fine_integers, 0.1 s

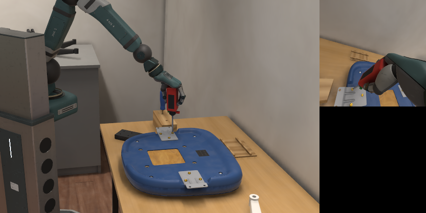R 296 -473 218, 17 1 -98, 20 -98 2, 36, tips 15 20 124, 20 70 125, 4 72 125. Base. Camera -1139 -1267 787, 81 48 -34, 52 -85 3
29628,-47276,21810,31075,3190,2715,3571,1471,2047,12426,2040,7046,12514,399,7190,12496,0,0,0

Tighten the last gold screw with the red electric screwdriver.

29578,-47176,21305,31198,2912,2786,2054,1947,5875,11103,2006,4541,11620,381,5769,12002,4,0,4
